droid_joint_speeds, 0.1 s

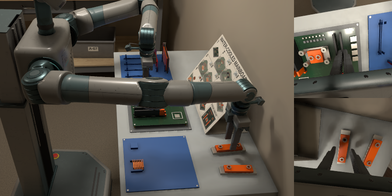R joints 101 18 -120 42 -63 81 10, 813 -266 901, 0 0 -100, 15 -99 0, 50. L joints 98 32 -93 126 97 -87 -80, 463 99 914, 0 0 -100, -11 99 0, 6. Torso joints 618. Base. Camera 444 -1229 1863, 2 79 -61, 100 0 4

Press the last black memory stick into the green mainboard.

[-0.02, -0.03, 0.00, -0.07, 0.01, 0.02, -0.03, 0.61, -0.09, 0.00, -0.05, -0.01, -0.11, 0.03, -0.01, 1.00, -0.001, 0.000, 0.000, 0.00]
